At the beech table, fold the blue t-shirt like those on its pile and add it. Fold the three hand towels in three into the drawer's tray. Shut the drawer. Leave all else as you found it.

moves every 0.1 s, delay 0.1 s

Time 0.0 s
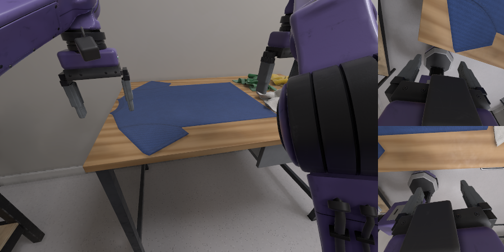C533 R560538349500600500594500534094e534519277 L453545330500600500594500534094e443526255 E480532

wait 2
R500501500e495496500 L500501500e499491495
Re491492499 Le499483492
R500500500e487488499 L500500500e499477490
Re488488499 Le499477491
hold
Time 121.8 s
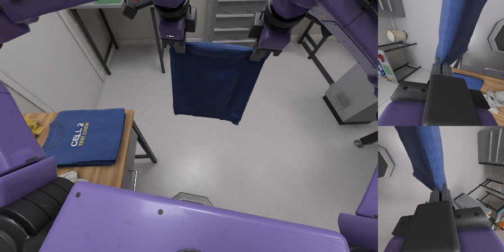C560 R547570342507591541516458589009e606560281 L496570351507591542484542411008e414532300 E510560

B579500499
B579500499
B578500499
B576500499
B574500499
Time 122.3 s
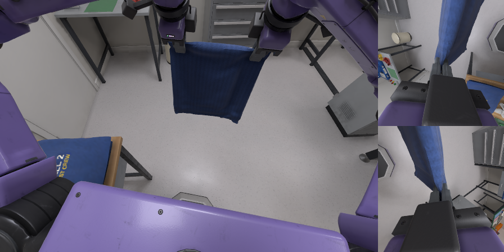C560 R547570342507591541516458589009e606559277 L496570351507591542484542411008e413532296 E510560

B571500499
B567500499
B563500500
B559500500
B555500500
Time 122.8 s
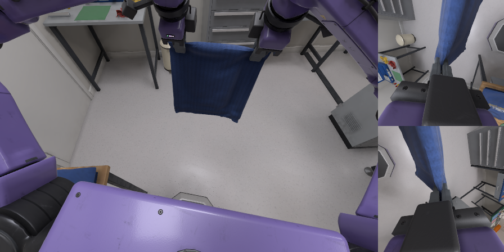C560 R547570342507591541516458589009e606559277 L496570351507591542484542411008e413532297 E510560

B549500499
B543500499
B537500500
B532500500
B525500500
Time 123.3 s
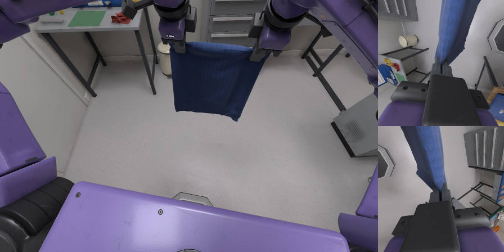C560 R547570342507591541517458589009e606559278 L496570351507591542484542411008e413532298 E510560

B518500500
B511500500
hold
B500500504
B499500510
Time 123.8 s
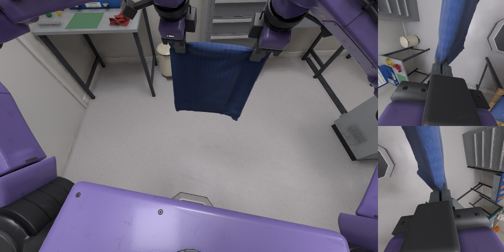C560 R547570342507591541516458589009e606559280 L496570351507591542484542411008e414532300 E510560

B500500517
B500500524
B500500531
R499500501 B500500538
R498499499 L498499499 B500500544
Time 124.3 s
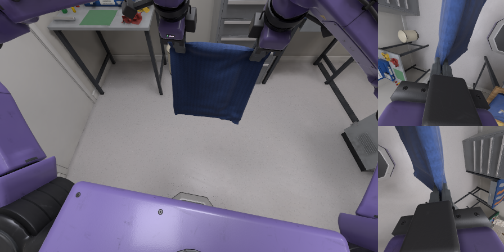C560 R547570342507591541517458589009e607560279 L496570351507591542484542411008e414532301 E510560

B500500550
B500500555
B500500561
B500500566
B500500571
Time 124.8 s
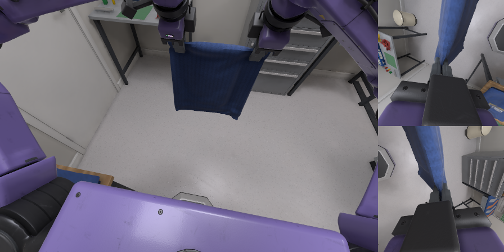C560 R547570342507591541517458589009e607559278 L496570351507591542483542411008e415532302 E510560

R499499499 B500500575
L499499499500499500500 B500500579
R499499500500499499500 B500500582
B500500585
L499500499 B500500587
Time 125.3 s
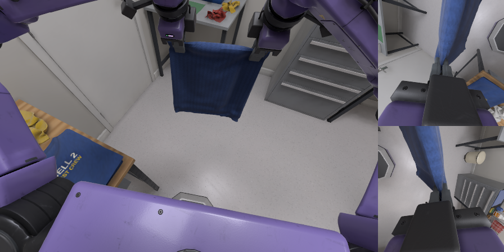C560 R547570342508591541517458589009e608559277 L496570351507591542484542411008e416532303 E510560

B500500589
B500500591
B500500593
B500500593
R499500499 B500500592
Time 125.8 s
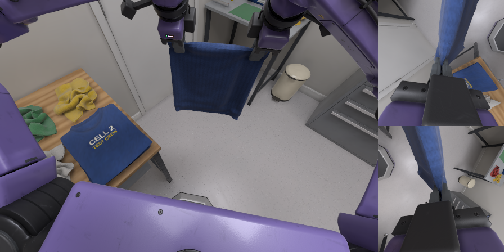C560 R547570342508591541516458589009e608559277 L495570351507591542484542411008e416532303 E510560

B500500591
B500500590
R500499499 B500500589
B500500587
B500500584
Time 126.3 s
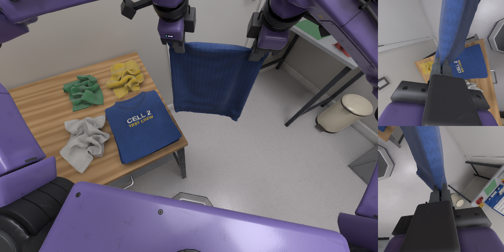C560 R547570342508591541516458589009e608559277 L495570351507591542484542411008e416532303 E510560

B500500580
B500500576
B500500572
R501500499 B500500567
B500500562
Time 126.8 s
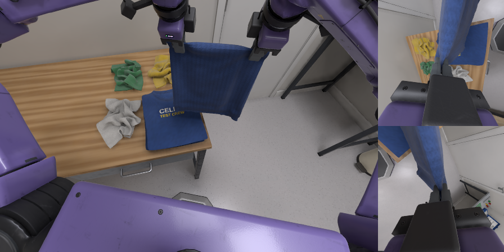C560 R547570342508591541516458589009e607559278 L495570351507591542484542411008e415532302 E510560

R501500499 L501499500 B500500557
B500500551
R501499499 B500500545
B500500539
L501500499 B500500533
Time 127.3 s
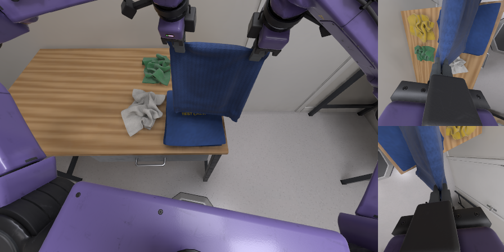C560 R547570342508591541516458589009e606559281 L496570351507591542484542411008e414532300 E510560

R501500499 B500500525
B500500518
R502500499 B500500512
L502499500
hold
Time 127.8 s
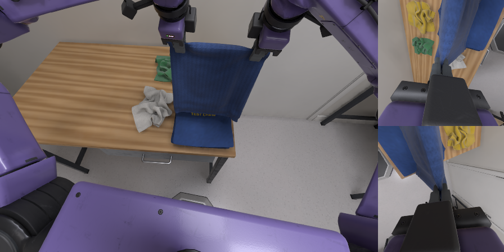C560 R547570342508591541516458589009e606559280 L496570351507591542484542411008e414532300 E510560

hold
hold
R500499499500500500500
L499500499500500499500
hold
R500500500
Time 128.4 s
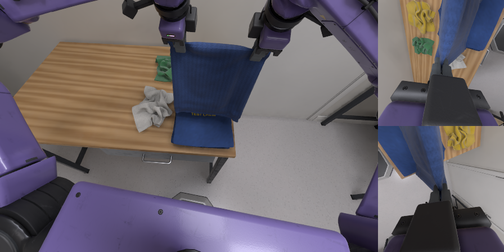C560 R547570342508591541516458589009e606559280 L496570351507591542484542411008e414532300 E510560

hold
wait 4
E498498
E483487
E462471
E446459
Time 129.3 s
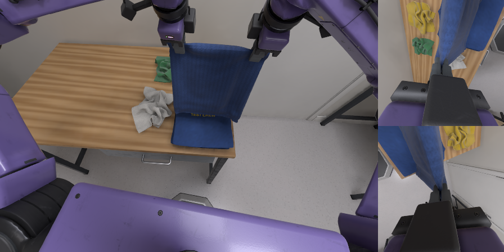C560 R546570342507591542515458589009e606559282 L494570351507591542485542411008e413533299 E509559

E449461
hold
hold
hold
hold
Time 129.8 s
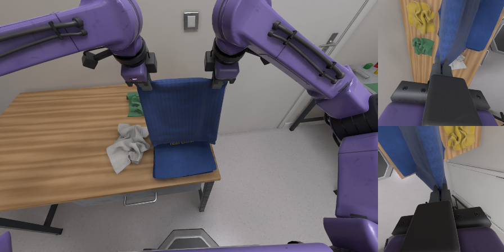C551 R521573347498591542496458591009e593563301 L469573345498591542504542410008e400536277 E497550

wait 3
R499500506501500500500 L499500506501499500500
R497500513502499500500 L497500512502499500500
R495500522503499500500 L495500520503499500500
R494500529504498500500 L494500526504499500500
R493500535504498500500 L493500531504498500500
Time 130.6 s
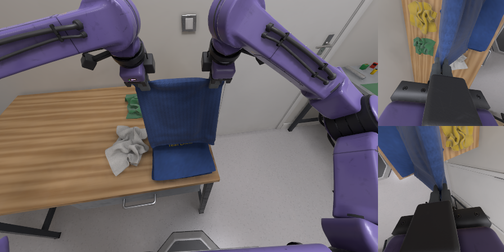C550 R520573351498590543495457590009e590564302 L468573348498590544505544410008e400536277 E497550

R491500538505498501500 L492500535505498500500e506508511
R491500542506498501500e480510508 L491499539506497501500e507510513
R490500546508498501500e479510508 L490500542507497501500
R490499549509498501500e477510508 L490500544508497501500
R489499550509497501500e474511508 L490500545509497500500
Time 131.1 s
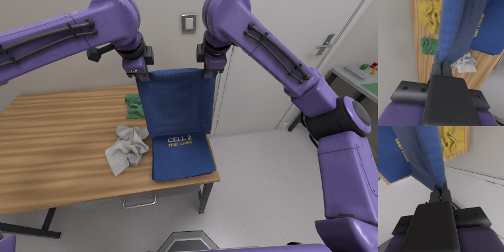C550 R517574366496587548493451587009e583568306 L465573361496587549507549413008e403539282 E497550

R489500549509497501500e476511506 L490500545509498500500
R490500548509497501500e476509505 L490500544509498500500
R491500545510497501500e480504504 L491500541509497501500
R492499543510498501500e480504503 L492500539509497501500
R493500541509498501500 L494500538509497501500
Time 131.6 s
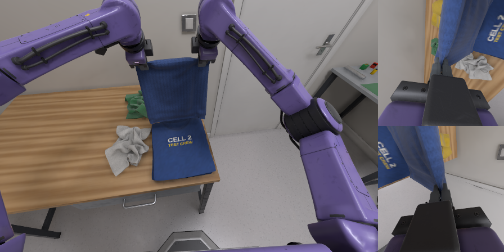C550 R513574385493582557491442581009e573571308 L461574379494581558509558419008e408543287 E497550

R494500540509498501500 L494501537509498501500
R494503540508498501500 L494503537508498501500
R494505539508498501500 L494506537508499501500
R494508537508499501500 L494509535508499501500
R495510533508499501500e484503500 L495512531507499501500
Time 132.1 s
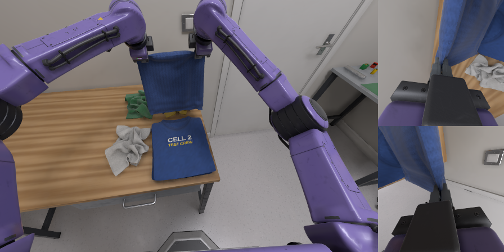C550 R510574400491576564489435575008e565570309 L459574393491576565510565425008e414546292 E497550

R496512526508499501500 L496513524507499501500
R498514518507499501500 L498515516506499500500
R499518509 L500518508505500500500e496510503
R500522502 L501521501e492510501
R500524496 L501525496502500500500e490510500
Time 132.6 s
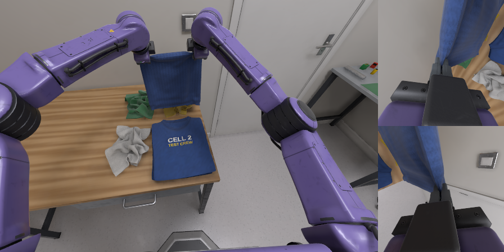C550 R509580412489569571489428569008e561572309 L457580404489569571511572431008e417550294 E497550

R501526493 L500525493
R502524491 L501524490
R502521488 L502520488499500500500
R503516483499500500500 L503516483
R503513478498500500500e519515497 L504513479498500500500
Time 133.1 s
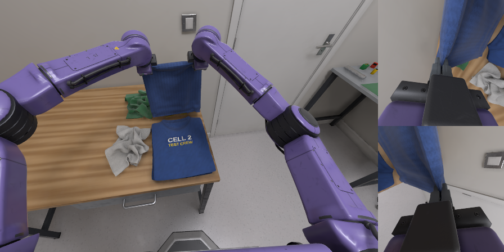C550 R509589410489569572489427568008e567578309 L457589402489568572510573433008e413553294 E497550

R504510475e519515497 L503511475498500500500
R504510473497500500500 L504510473498500499500
R504509474 L504509473497500499500e487498493
R504508475497500500500 L504508474e488498493
R504507477 L503507477498499500500e490499494
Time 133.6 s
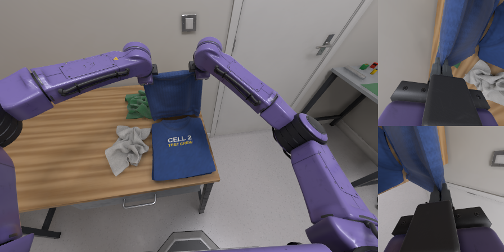C550 R510595400489570570489429569008e575584308 L459595392490570570511571431008e408552291 E497550

R504506479498500499500 L503506479498499500500
R503505481498500499500 L502505481
R503504483 L502504483498500500500
R502503485498500500500 L502503486
R502503488 L502503489
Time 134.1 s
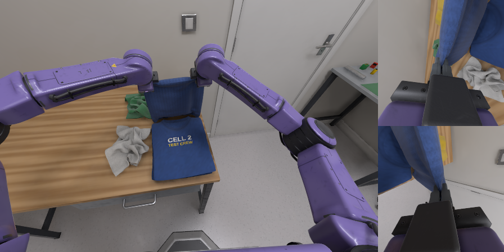C550 R511598392490572569489431571008e580586306 L460598384490572568511569429008e404551289 E497550

L502502493
R501501496 L501501496
hold
hold
hold
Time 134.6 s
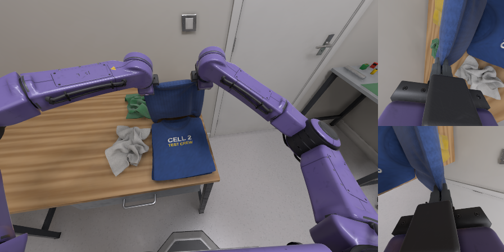C550 R512598389489573568489432572008e582586306 L461599381490573568511568428008e404551288 E497550

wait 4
R500501497 L500500497
R500502495 L501501494
R501503491e504505498 L501503491
R502504488499500500500e506507497 L502505488
R503506485 L502507486499500500500
